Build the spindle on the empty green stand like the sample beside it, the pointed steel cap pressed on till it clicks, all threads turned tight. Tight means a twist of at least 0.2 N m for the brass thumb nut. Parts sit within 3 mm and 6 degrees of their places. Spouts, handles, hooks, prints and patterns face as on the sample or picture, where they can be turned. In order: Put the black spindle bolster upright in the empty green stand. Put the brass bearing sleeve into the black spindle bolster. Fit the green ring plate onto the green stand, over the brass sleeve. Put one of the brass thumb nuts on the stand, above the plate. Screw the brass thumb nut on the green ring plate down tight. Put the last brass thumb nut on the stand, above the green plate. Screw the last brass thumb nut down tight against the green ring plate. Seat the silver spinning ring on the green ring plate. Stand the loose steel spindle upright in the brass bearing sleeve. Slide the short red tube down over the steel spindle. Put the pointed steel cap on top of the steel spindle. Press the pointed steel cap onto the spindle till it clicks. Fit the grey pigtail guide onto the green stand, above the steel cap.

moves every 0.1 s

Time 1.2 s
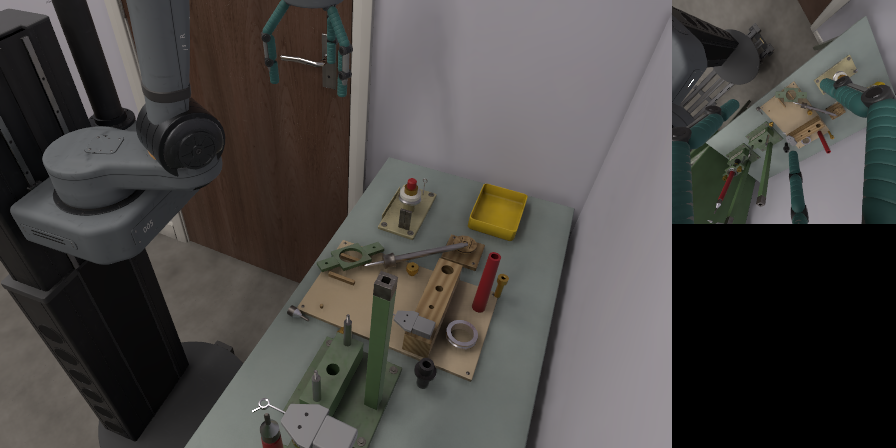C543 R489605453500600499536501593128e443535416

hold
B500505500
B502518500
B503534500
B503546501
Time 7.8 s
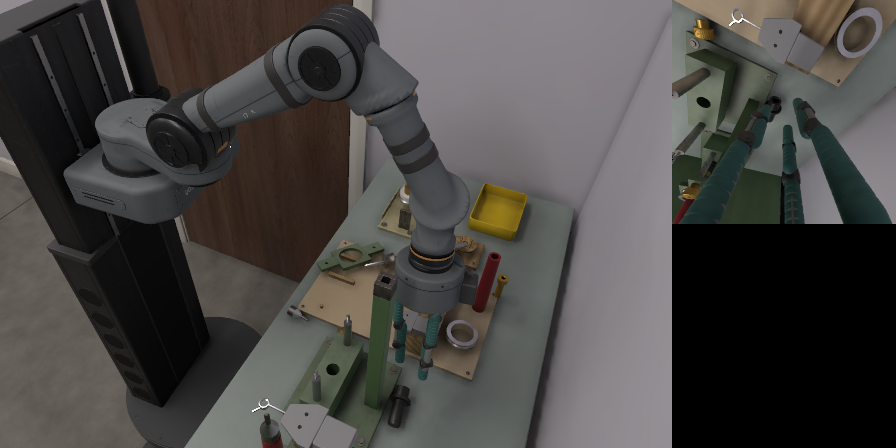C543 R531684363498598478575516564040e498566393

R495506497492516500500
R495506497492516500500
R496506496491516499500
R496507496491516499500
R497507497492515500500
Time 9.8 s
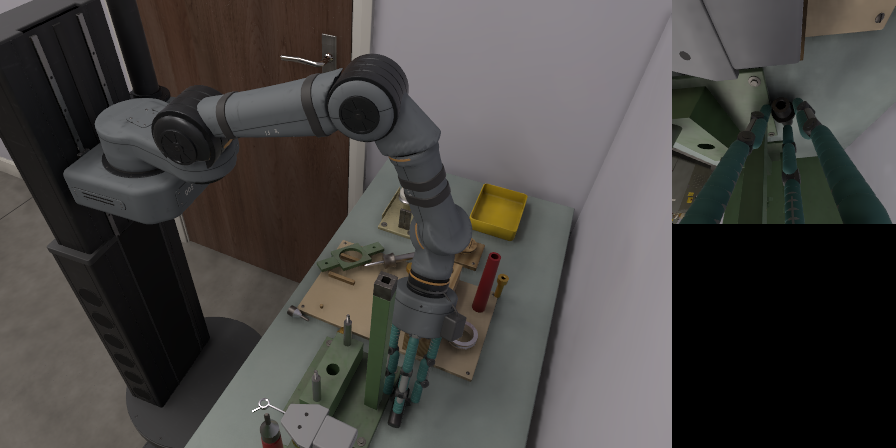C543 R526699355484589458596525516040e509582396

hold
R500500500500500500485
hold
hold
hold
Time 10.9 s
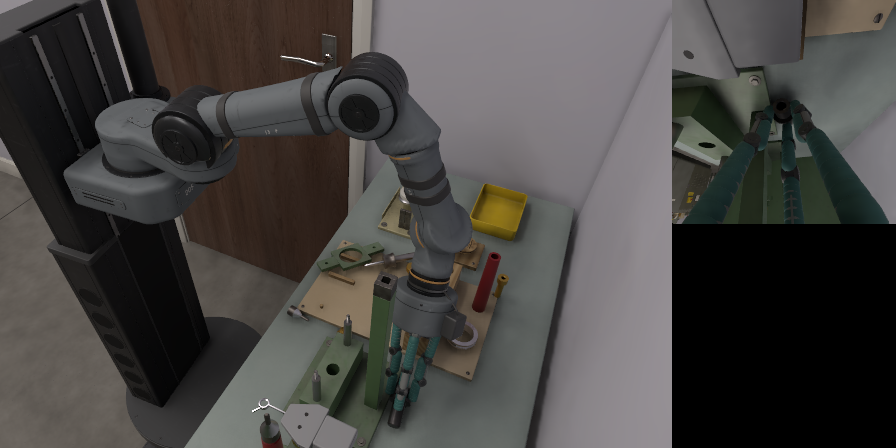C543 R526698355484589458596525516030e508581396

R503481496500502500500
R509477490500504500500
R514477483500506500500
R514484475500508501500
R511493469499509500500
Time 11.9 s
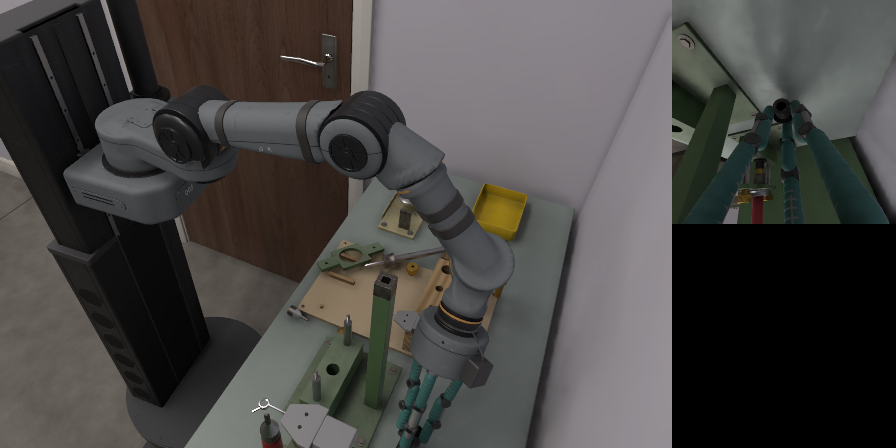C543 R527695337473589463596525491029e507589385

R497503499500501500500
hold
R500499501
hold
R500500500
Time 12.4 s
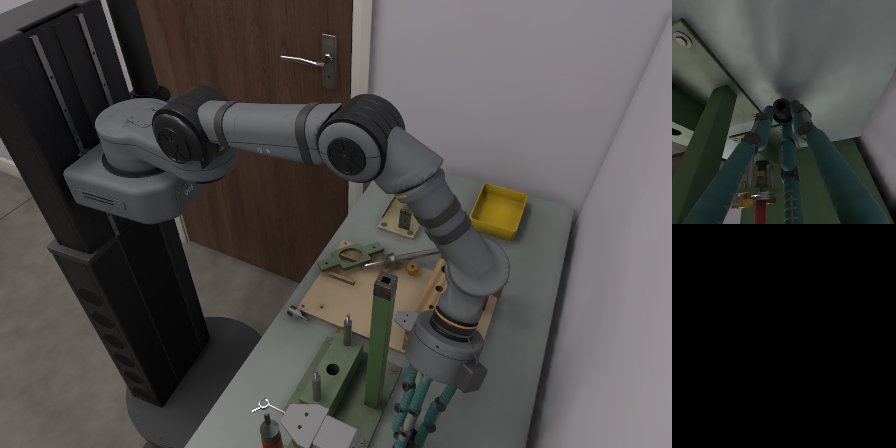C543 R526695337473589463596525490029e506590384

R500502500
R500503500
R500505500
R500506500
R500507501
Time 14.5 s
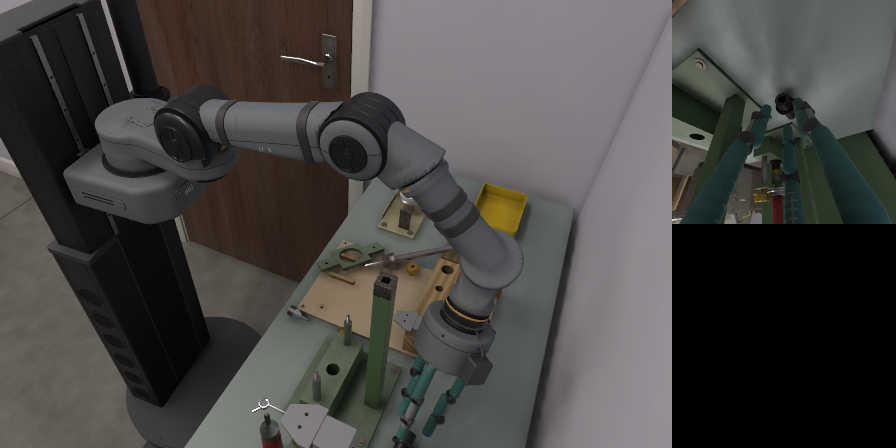C543 R528692340471591470594521473040e507590385

R501497502502518496500
R501497502503517495500
R501498501503517495500
R501498500502518495503
R502498501502518495500
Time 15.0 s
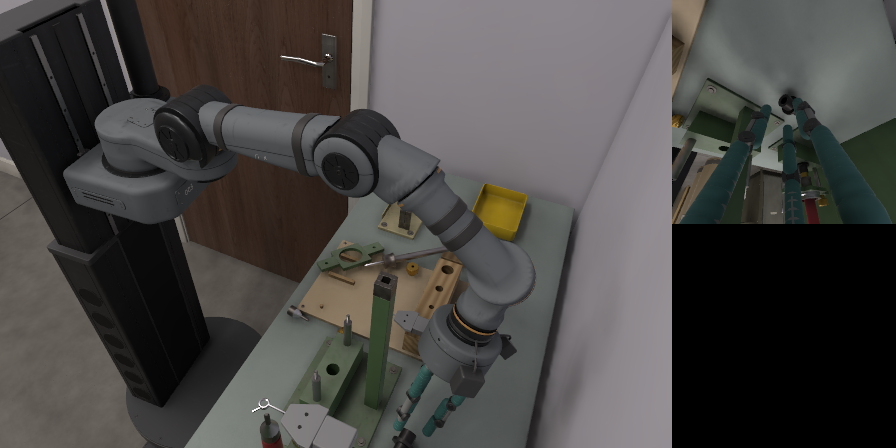C543 R529690341471594484581515444040e505593380

R502498500502518496504
R502500499502517496500
R502501498502517495500
R502501498502517495500
R501502499502516496503
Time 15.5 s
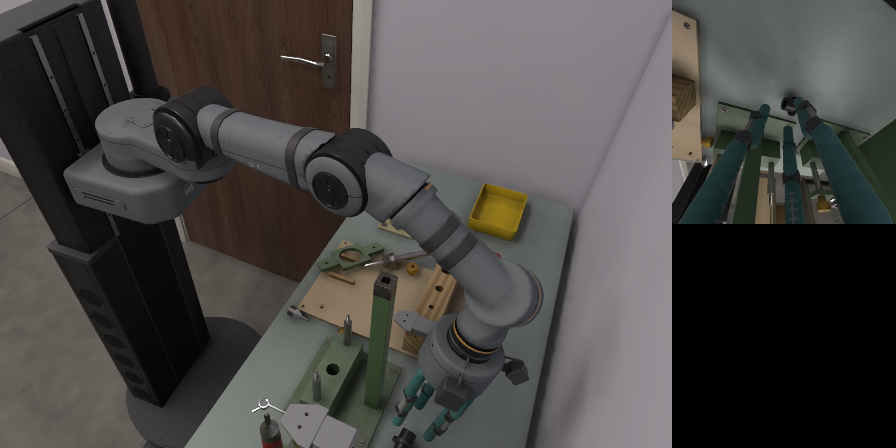C543 R530690341476597497560512421044e502597375

R501502499502513496500
R501502499502510497500
R500501499501506498500
hold
hold
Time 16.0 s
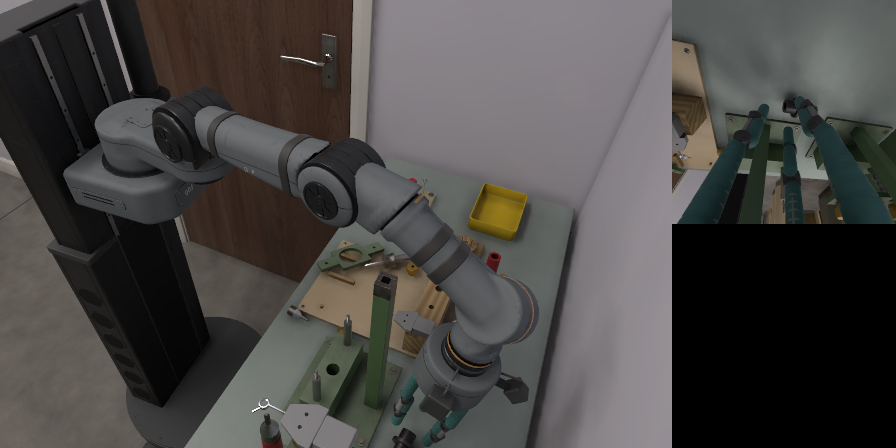C543 R530691340480598503547512412047e500598372

R501500501
hold
R499504500
R498508500499499501500
R498513500
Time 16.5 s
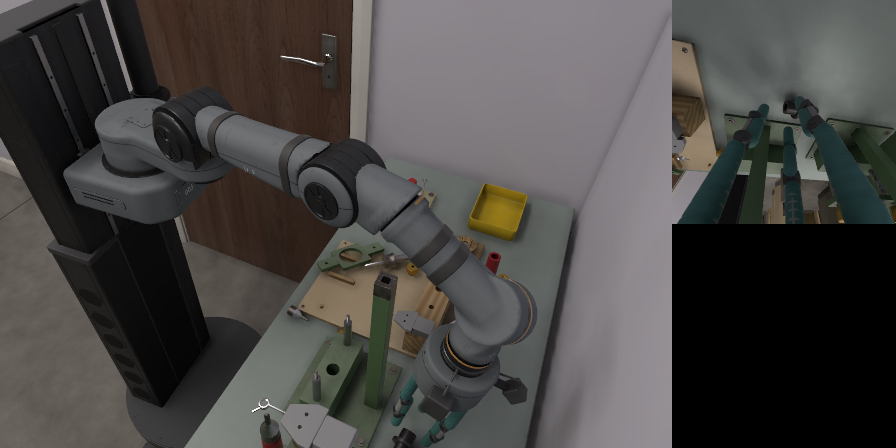C543 R530693340480598502547511413047e501599373

R498516501
R497517500
R496516500
R498512499
R499509500
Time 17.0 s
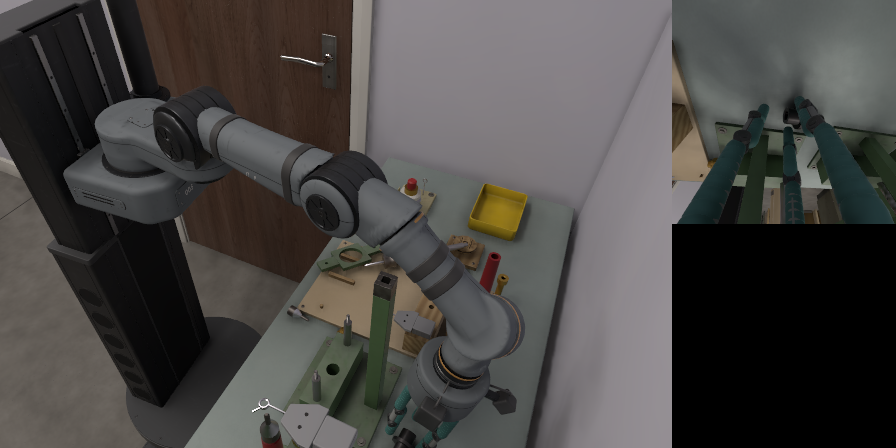C543 R528701341479598502547511413047e501603372

hold
R499501500
hold
hold
R501500500500500500478
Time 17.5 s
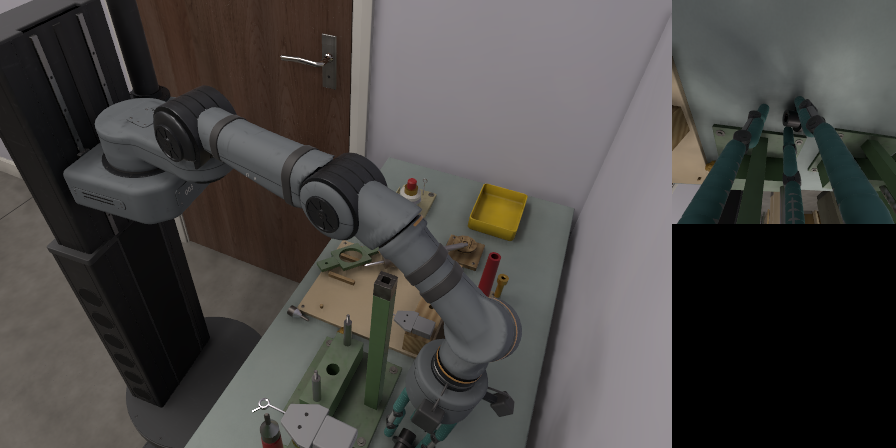C543 R528702341480598502547511413047e501604372

hold
hold
hold
hold
hold
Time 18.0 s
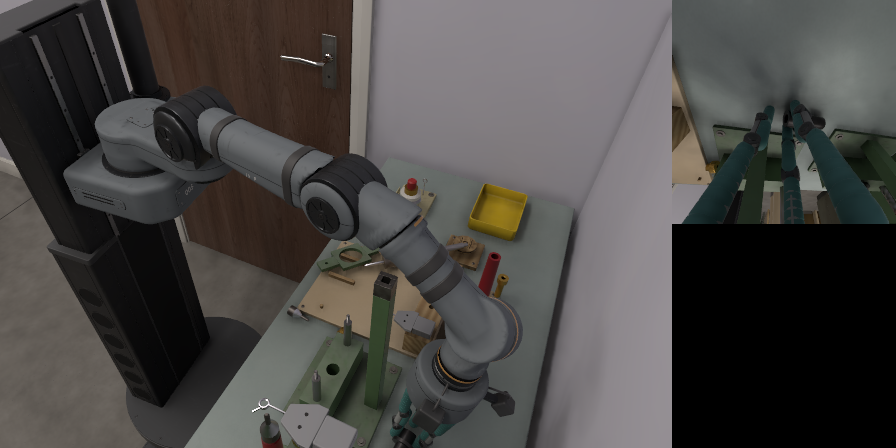C543 R528702341480598502547511413029e501604372

R500499500500500500490
R500497500
R500493500
R500486500500501499500
R499480500500502498500
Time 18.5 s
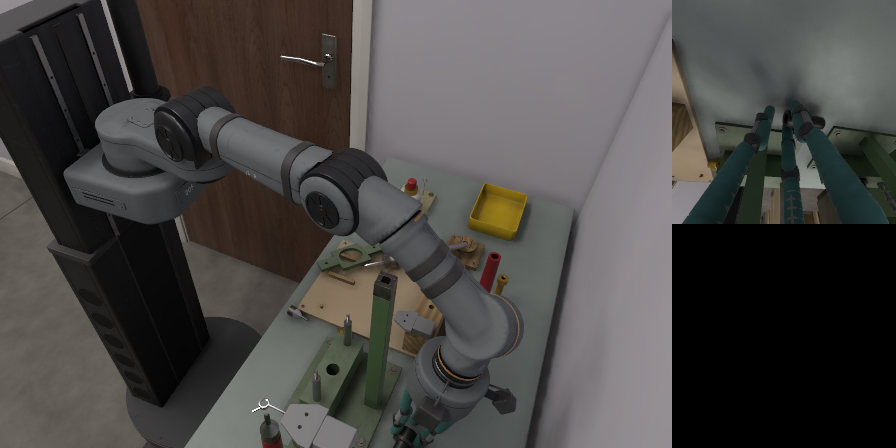C543 R528699341480598502547511412029e501601372

R499472499501504496500
R498466498502506493500
R496463497503509490500e477454492
R494462496504511488500
R492461495504511486500
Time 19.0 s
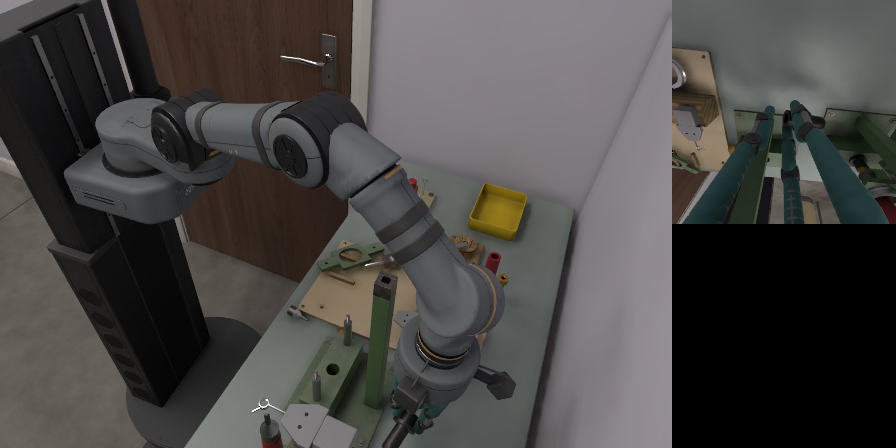C543 R527681339497600507536508407029e491579369

R491461495504511486500
R490461495504512486500
R488462494504512486500
R486463495505511486500
R484463497505511486500
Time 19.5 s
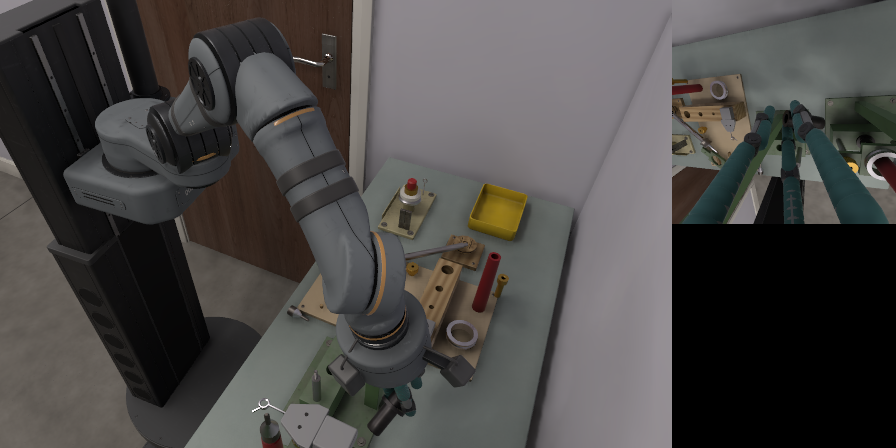C543 R521660336526596512517508402029e472559369

R483464498504511486500
R481466501504511486500
R480468506504511486500
R479471511504512485500
R478479517505511486500
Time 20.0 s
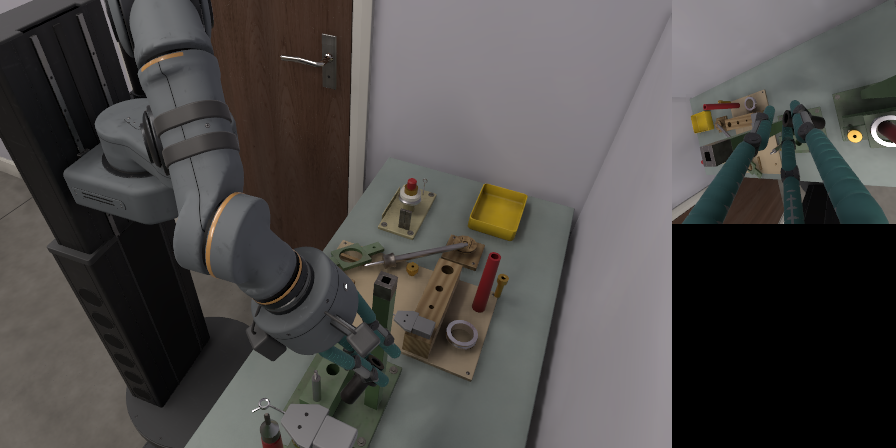C543 R510642338554584509497512401029e453545376

R479487523505511486500
R481497526505511486500
R484506529505511486500
R487515528504511486500
R490522525504510486500e488517479
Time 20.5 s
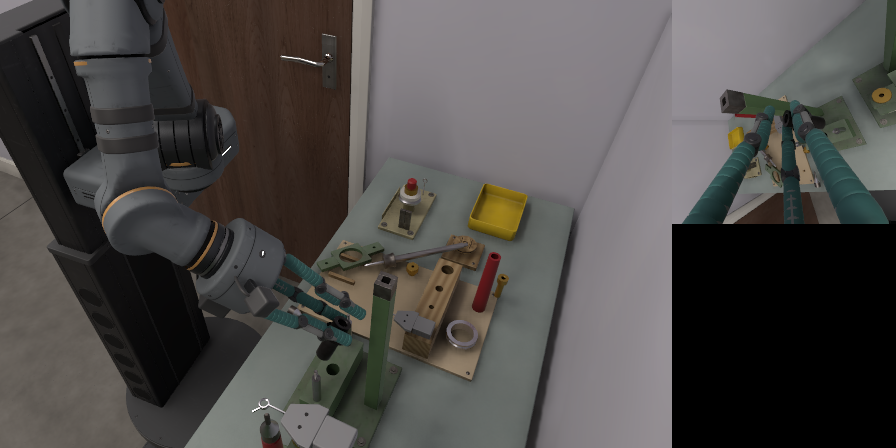C543 R500642352576565500479524405029e442542380

R493527521504510487500e486530471
R495529518504510488500e481540472
R495532515503510488500
R495535512503511488500
R496536508504511488500
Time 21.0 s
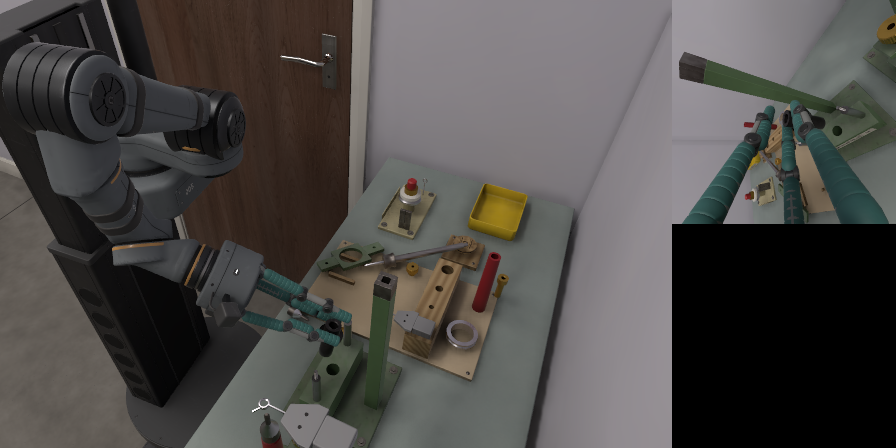C543 R498658361589543486468537413029e429568362

R498535506504510488500
R499530505503509489500
R499524504503507492500
R499515502502504496500
Re509499523
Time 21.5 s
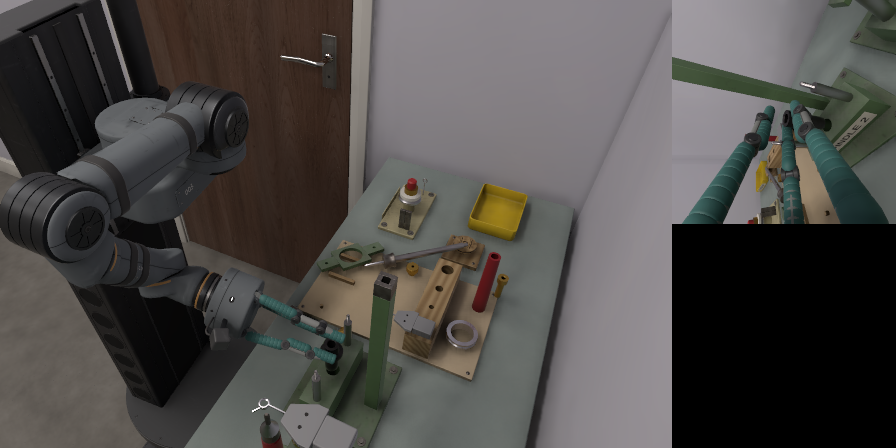C543 R497672363593527474464548420029e417600357

R500500501e512489522
Re512488522
hold
hold
hold
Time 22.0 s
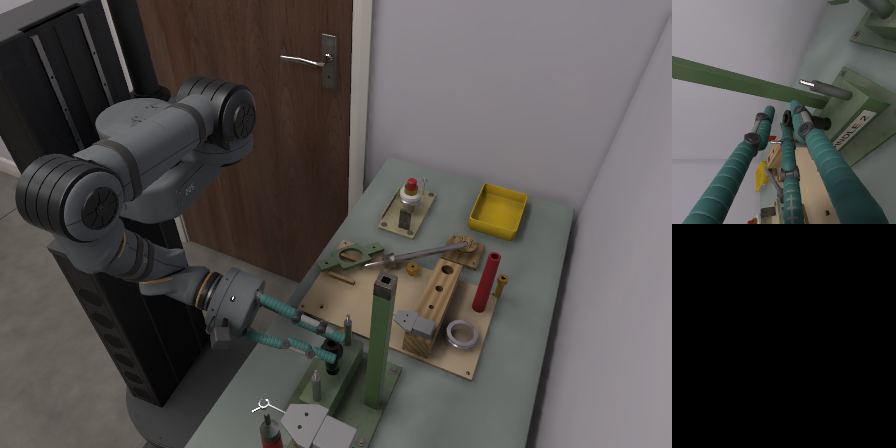C543 R497673364593527474463548420029e420597363

hold
R501501501
R501503500
R501505500500500499500
R500506500
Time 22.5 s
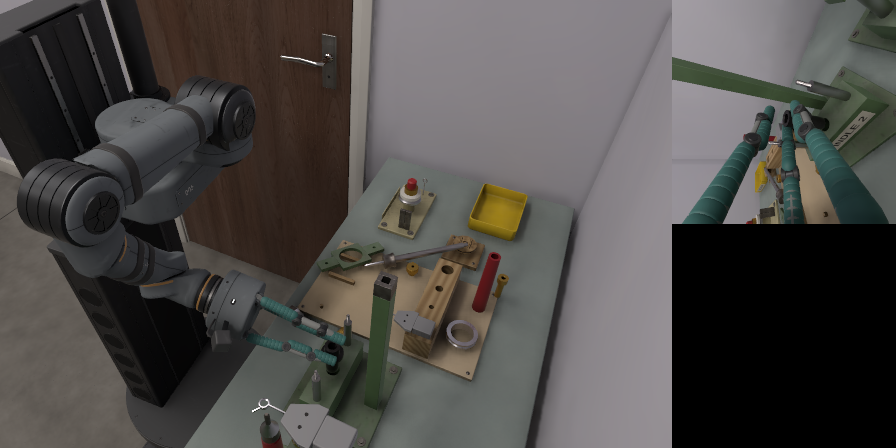C543 R498674364593527474464548420029e420599362

R500506500
R500506500
R500505501
R500504500
hold
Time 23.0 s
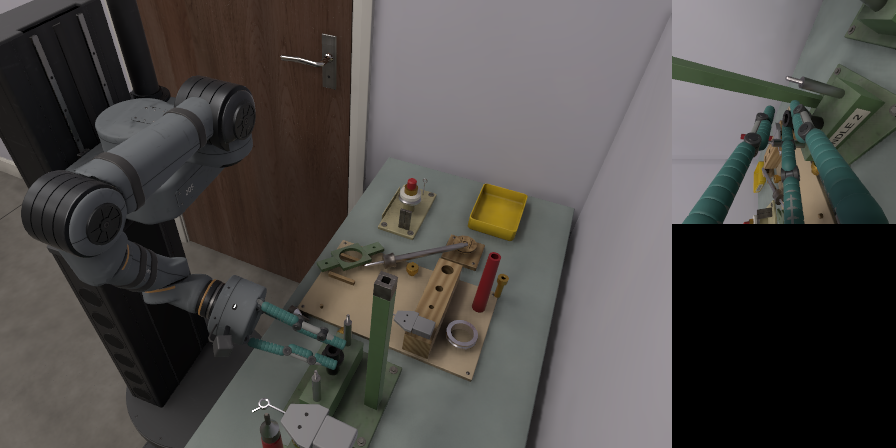C543 R498677364593526474464549420029e420603362

hold
hold
R500503500
R500507500
R500510500
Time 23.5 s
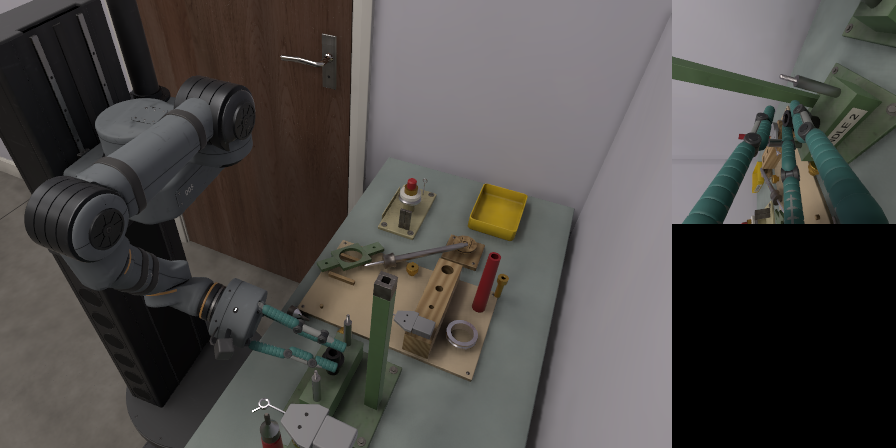C543 R498679364593526474464549420029e420604362

R499513500
R499514500
R500512500
R500509500
R500507500
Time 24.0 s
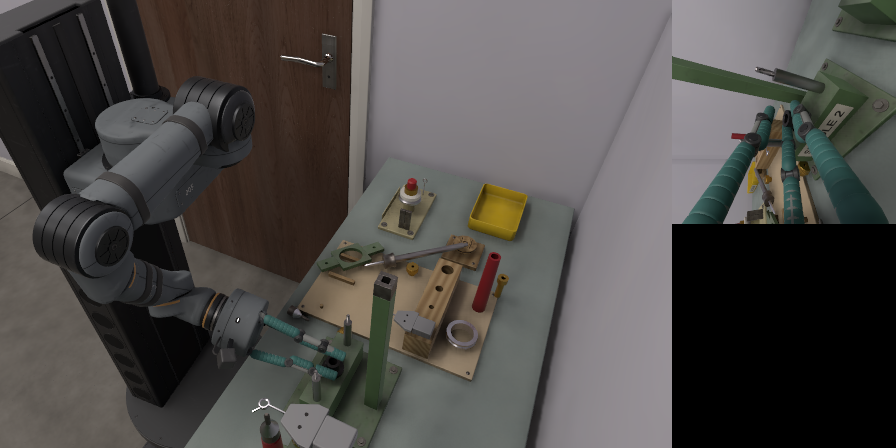C543 R498686364593526474464549420029e419611362

hold
hold
R500501500500500501510
hold
hold
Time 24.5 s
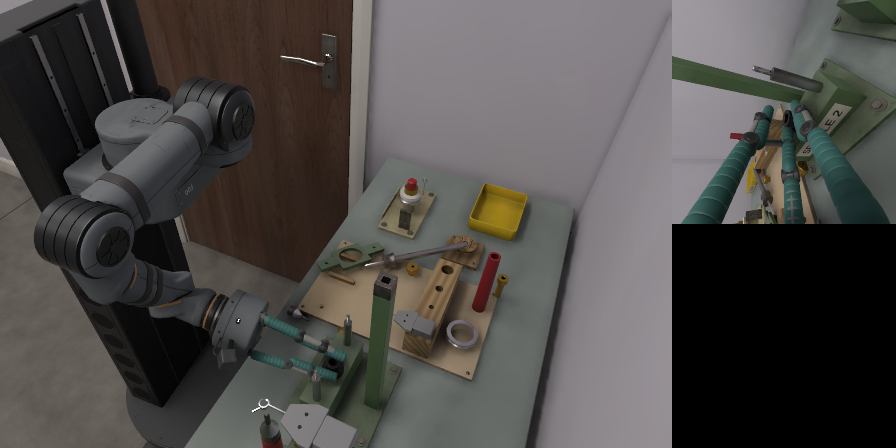C543 R498686364593527474464548420036e420612362

hold
hold
hold
R495498501
R490496503500501500500
R486493504502502498500
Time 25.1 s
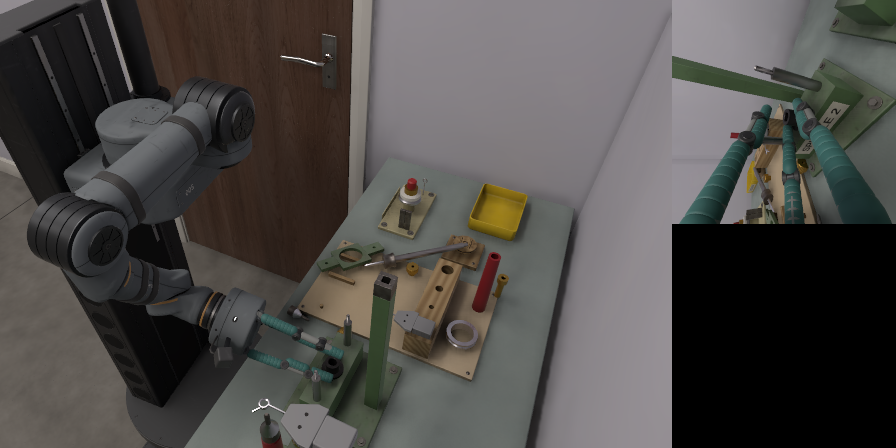C543 R496685364593527474463548420039e416611362

R485491505504503497500
R486489505506505495500
R487488504508507493500
R490486505511507492500
R494483506512505491500
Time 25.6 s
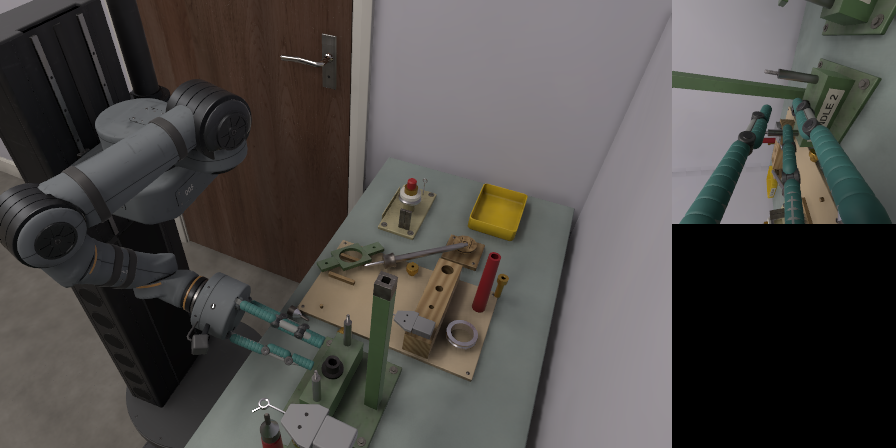C543 R489679367592521467461562432039e401612368

R499480506511501492500
R503477508509496494500
R508476509506491497500
R510477509503486499500e525464485
R511481508500483502500e536459487
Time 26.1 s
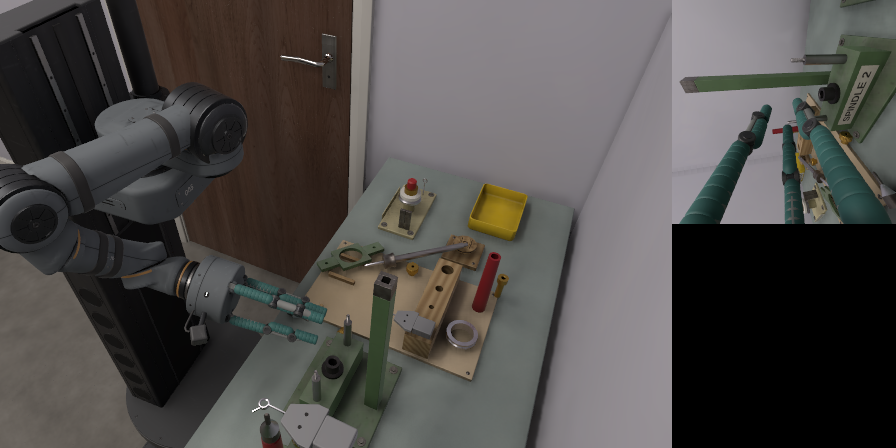C543 R491667371596518480473575439039e402600364

R512484507497482504500e538461488
R512485507496483504500
R511486506495483504500
R511487506494483505500
R512487507493484506500
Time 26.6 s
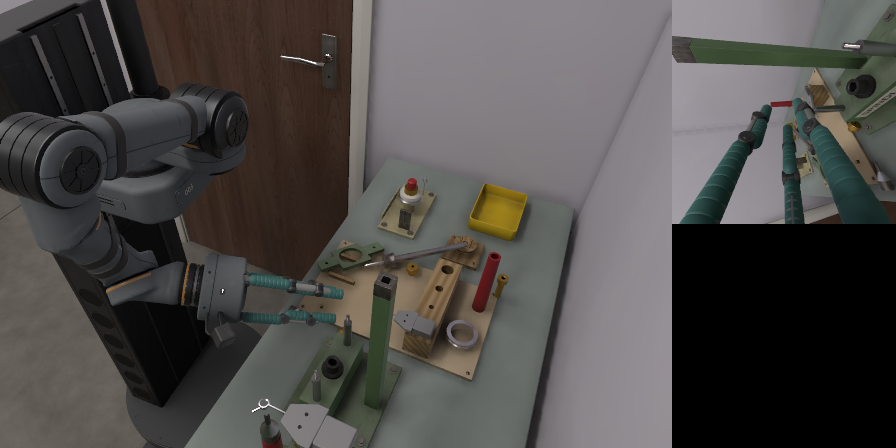C543 R497659375596527511489568427039e423579360

R514487507491485506500
R514488507491485506500
R514488507491485505500
R514488506490485505500
R515487506490485506500
